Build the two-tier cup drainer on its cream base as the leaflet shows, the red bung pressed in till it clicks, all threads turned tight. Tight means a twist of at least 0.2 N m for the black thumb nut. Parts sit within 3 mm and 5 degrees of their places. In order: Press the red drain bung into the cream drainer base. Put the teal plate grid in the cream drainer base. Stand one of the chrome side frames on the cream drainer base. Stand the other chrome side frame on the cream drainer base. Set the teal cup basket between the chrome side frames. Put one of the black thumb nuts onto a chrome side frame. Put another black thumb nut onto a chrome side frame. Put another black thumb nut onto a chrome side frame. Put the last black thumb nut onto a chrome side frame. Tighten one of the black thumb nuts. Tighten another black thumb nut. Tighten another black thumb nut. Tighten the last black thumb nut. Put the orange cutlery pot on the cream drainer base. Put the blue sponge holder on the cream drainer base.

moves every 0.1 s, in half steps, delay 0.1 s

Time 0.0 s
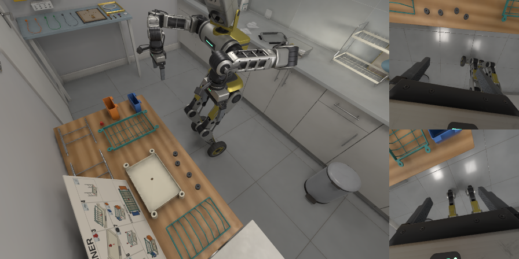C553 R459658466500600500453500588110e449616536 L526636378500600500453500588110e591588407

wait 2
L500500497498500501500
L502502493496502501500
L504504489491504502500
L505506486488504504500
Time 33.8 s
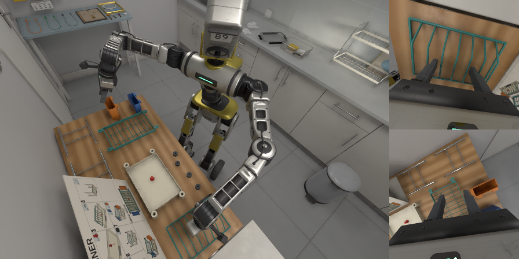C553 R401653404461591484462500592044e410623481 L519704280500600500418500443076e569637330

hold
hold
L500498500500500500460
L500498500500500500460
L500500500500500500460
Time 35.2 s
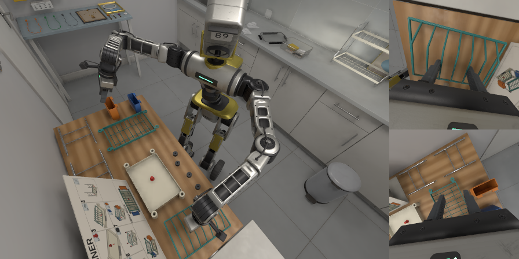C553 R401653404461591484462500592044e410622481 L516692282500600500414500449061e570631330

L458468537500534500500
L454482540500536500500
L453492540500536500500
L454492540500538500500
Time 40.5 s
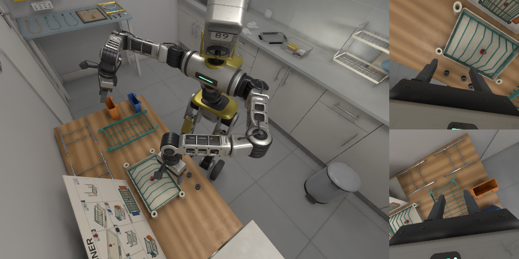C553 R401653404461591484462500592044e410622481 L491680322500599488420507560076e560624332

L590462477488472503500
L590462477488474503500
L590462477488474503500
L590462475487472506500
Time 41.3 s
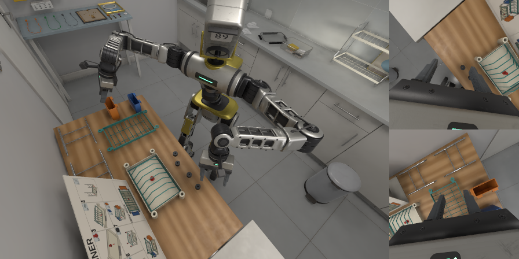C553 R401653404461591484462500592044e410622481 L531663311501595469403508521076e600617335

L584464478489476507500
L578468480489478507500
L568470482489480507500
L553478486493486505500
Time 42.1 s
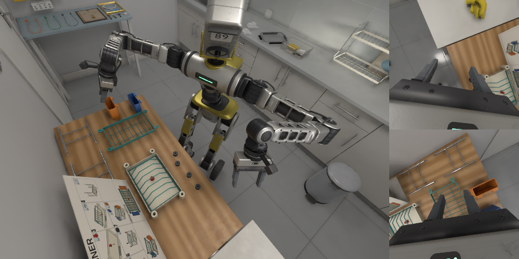C553 R401653404461591484462500592044e410622481 L556653305502591458400500496076e622621346

hold
B500500504
L500500500 B500500514
B500500528
R502500498 L502500500 B500500542
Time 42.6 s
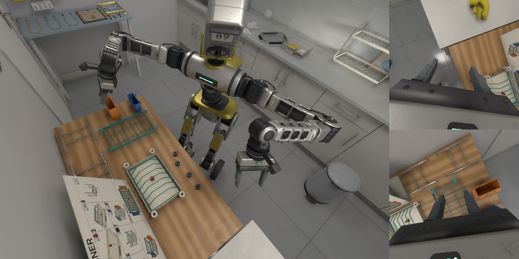C553 R402653400462591483459500591044e410622479 L559652305503591458400500493076e624621348

B500500553
R502500498 L502500500 B500500562
L502500500 B500500568
B500500571
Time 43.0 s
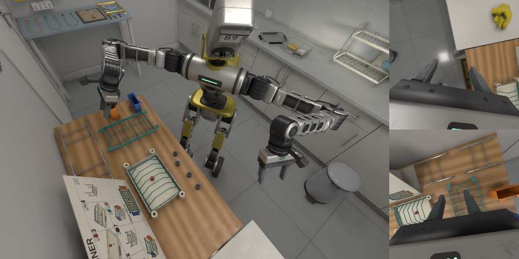C553 R412653377465591477444500583044e406622459 L583652311510591459403500476076e638621362

R500500500 B500500571
B500500567
B500500560
B500500550
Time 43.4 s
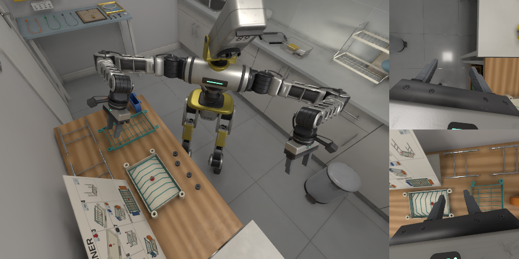C553 R429653353471591470428500569044e406622430 L610653324518591462410500457076e653621386

B500500537
R497500501 L498500499 B500500523
B500500510
R497500501 L496500498
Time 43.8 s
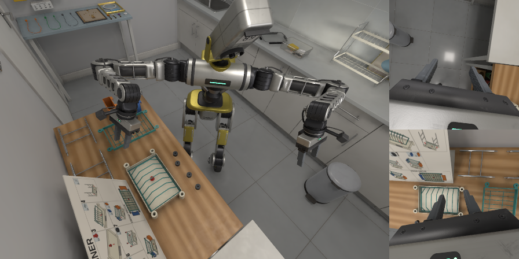C553 R438653342474591467421500562044e409622415 L622653332522591464415500448076e659621401

hold
L500500500
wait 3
E498501
E481505
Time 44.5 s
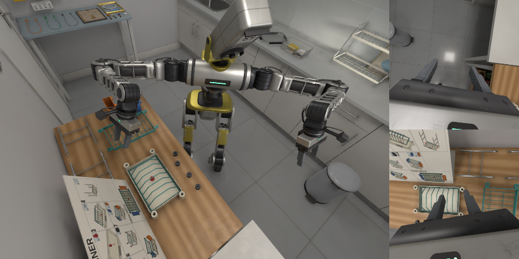C553 R438653343474591467421500562044e409622415 L622653332522591464415500448076e659621401

E451513
E421522
E403527
E407526
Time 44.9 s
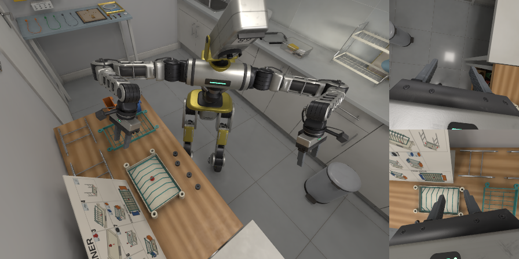C553 R438653343474591467421500562044e409622415 L622653332522591464415500448076e659621401

E432519
hold
hold
hold
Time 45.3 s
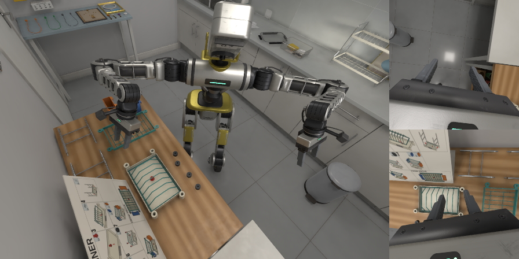C553 R438653343474591467421500562044e409622415 L622652332522591464415500448076e659621401

hold
hold
hold
R498500500500500500486
R491506505
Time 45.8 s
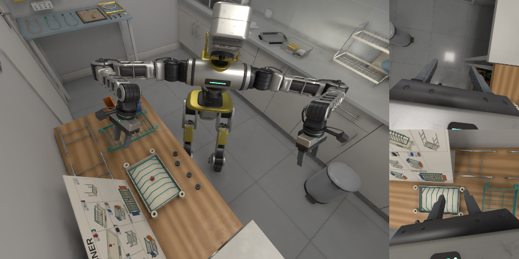C553 R438653343474591467421500562044e409622415 L622653332522591464415500448076e659621401

R479514511502502498500
R460524519505504493500
R441534528507506491500
R428542535507506491500
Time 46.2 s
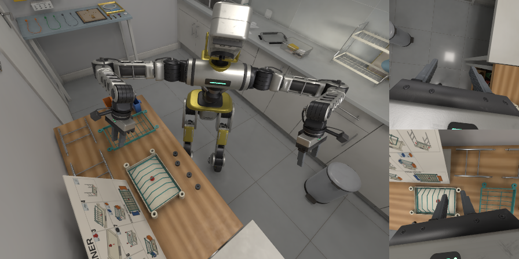C553 R431657346476592470423501563030e407624419 L622653332522591464415500448076e659621401

R422546540507506491500
R418548540507508491500
R416548541509508491500
R416548541509508491500
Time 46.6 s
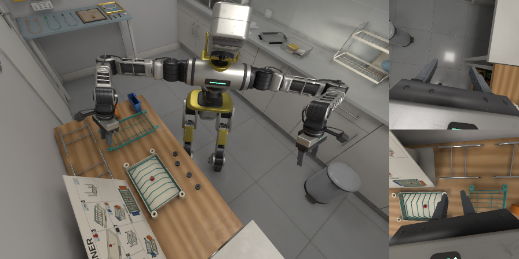C553 R414667354482595476426503568030e405629434 L622652332522591464415500448076e659621401

R418548540509508491500
R420548540509508493500
R422546540507508493500
R422546540507508491500
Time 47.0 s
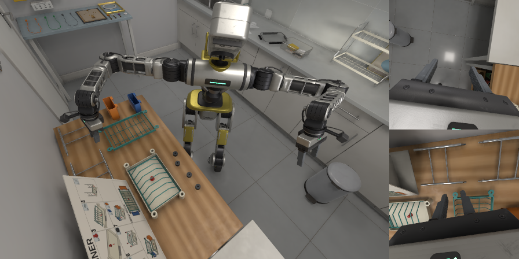C553 R396677363487598484431503572030e406631443 L622653332522591464415500448076e659621401

R420546540509508491500
R416546541509508493500e502504498
R416548541509508493500e501504490
R418548540509508493500e499502480
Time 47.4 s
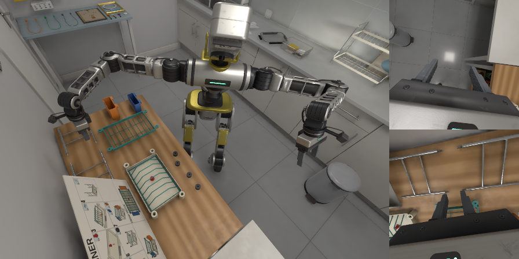C553 R378688372493599491435503576030e406631446 L622653332522591464415500448076e659621401

R420546538509508493500e496498470
R426542536509508495500e497500464
R436536532507506495500
R454526522506504497500
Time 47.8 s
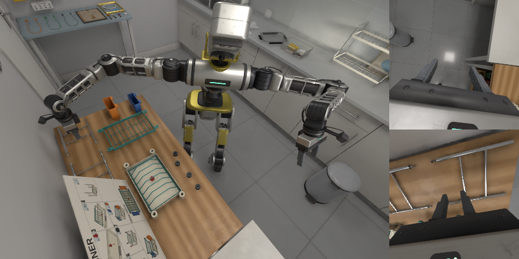C553 R361698381499600498440501580030e405631440 L622653332522591464415500448076e659621401

R471516514504502500500
R487508508502502500500
hold
hold
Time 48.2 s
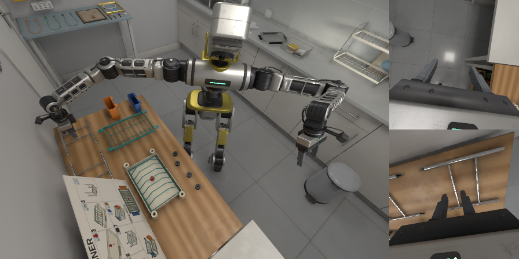C553 R356701383500600500441500581030e405632434 L622653332522591464415500448076e659621401

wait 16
Re500500498
Re500500498
Re500500498
Re500500500
Re500500500
Re500500500
Re500500500
Re503546506
Re505562507
Re507580507
Re511598505
Re514618500
Re511598505
Re507584505
Re507582505
Re507582505
Re507582505
Re507582505
Re507582505
Re507582505
Re507582505
hold
hold
R498506500
R498516500
R498526500
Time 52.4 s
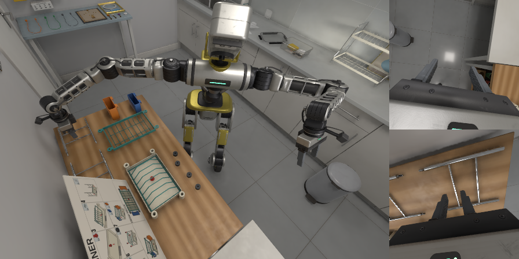C553 R356701383500600500441500581030e405632434 L622653332522591464415500448076e659621401

R496530500
R498530500
R500528500
R500526500
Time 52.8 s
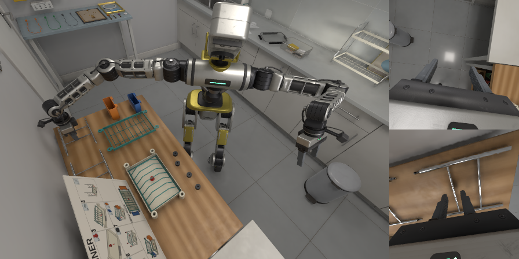C553 R355707383500600500441500581030e405633431 L622653332522591464415500448076e659621401

R498522500
R500516500
R500508500
R500504500
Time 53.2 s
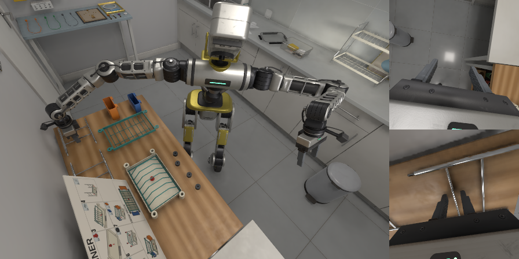C553 R355712383500600500441500581030e406634430 L622653332522591464415500448076e659621401

hold
hold
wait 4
R498500502
hold
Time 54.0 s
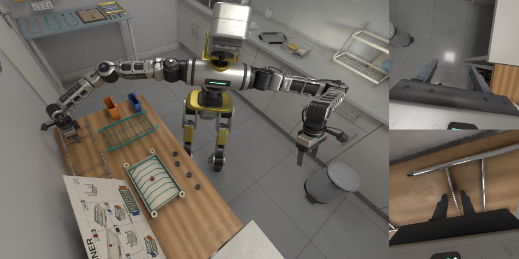C553 R355713383500600500441500581030e406634429 L622653332522591464415500448076e659621401

hold
hold
R500500500500500500470
hold
hold
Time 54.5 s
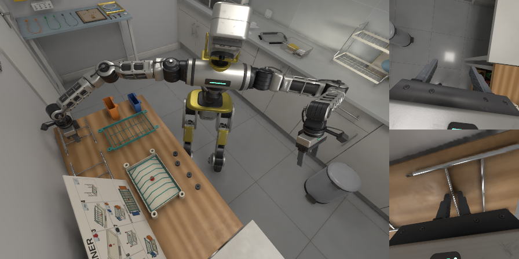C553 R355713384500600500441500581006e406634429 L622653332522591464415500448076e659621401

hold
R500496500
R500488500
R502476498
R507460495498500498500
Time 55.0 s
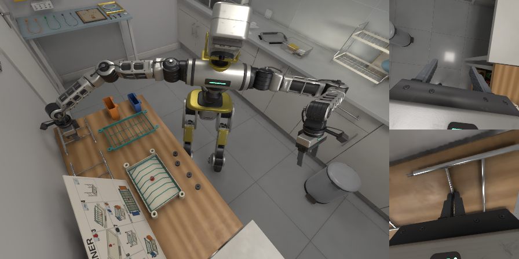C553 R355711384500600500441500581005e406634430 L622653332522591464415500448076e659621401

R519446488496500497500
R532438480491500493500
R546438468487500490500
R561440460484500486500
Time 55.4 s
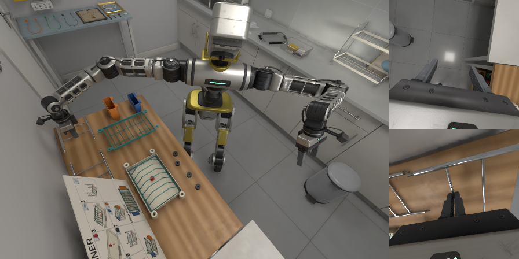C553 R360699380504600495442506581005e405632435 L622652332522591464415500448076e659621401

R573446455482498484500
R578452450480498484500
R580456448478500483500
R582456447477500481500
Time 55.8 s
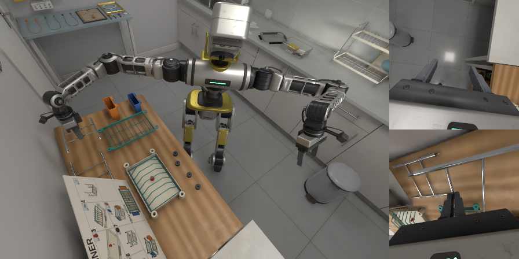C553 R376688370515597481443524578005e406631442 L622652332522591464415500448076e659621401

R584456447477500481500
R584454445476500483500
R584454447478498483500
R582454447478498483500e500508502 Le500498500
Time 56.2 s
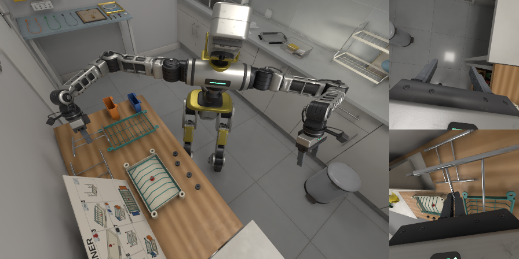C553 R395678358527589464447545572005e406630445 L622652332522591464415500448076e659621401

R582454445476500483500
R584452445475500481500
R586450447477498481500
R588450445476498483500
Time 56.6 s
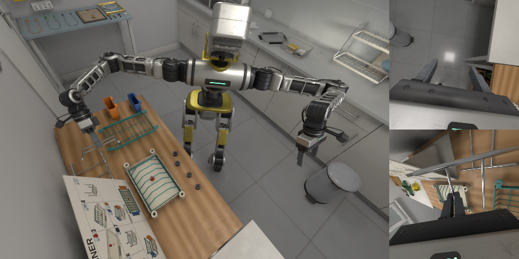C553 R413668346539577449455564562005e406631445 L622653332522591465415500448076e659621401

R588450445476500483500
R586450447475500481500
R584450447475500481500
R582452447476500483500
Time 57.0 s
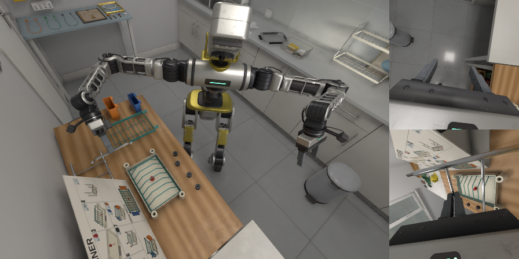C553 R432657334548561437464579549005e406631441 L622652332522591464415500448076e659621401

R582462447476500483500
R584478447475500481500
R584496447478500483500
R584510449476500483500
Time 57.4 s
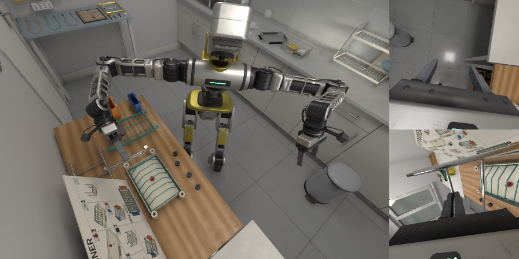C553 R451650322555541428476591533005e405630434 L622652332522591464415500448076e659621401

R584518449476498483500
R580524450476498483500e510516434
R573528455478500485500
R558530462482502488500
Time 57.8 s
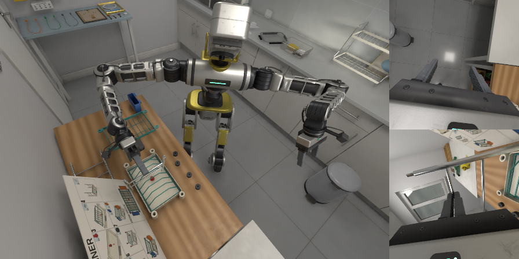C553 R469653311560520423488598516005e407632421 L622652332522591464415500448076e659621401

R549530470487502490500
R547532470487500492500
R547538472487500492500
R537540475489502491500
